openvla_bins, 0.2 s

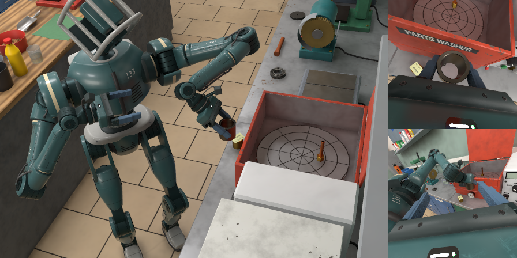R -200 -83 1427, 94 -24 25, 35 67 -66, 110. L 125 -2 1534, 75 61 27, -29 67 -68, 59. Camera 1254, -8 -73 -68

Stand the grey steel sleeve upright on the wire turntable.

128 128 128 128 128 128 255 138 110 100 129 137 136 105
